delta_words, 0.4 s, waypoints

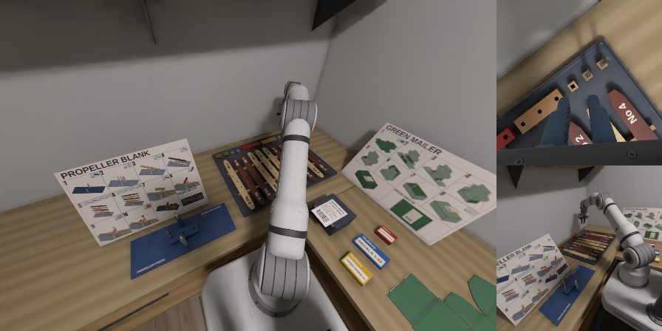R 215 516 872, 3 94 33, 100 1 -10, 19. Base. Camera 660, 0 71 70, 100 0 0

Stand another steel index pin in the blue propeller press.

R right 18 down 27 away 22 ccw 2 B500500500
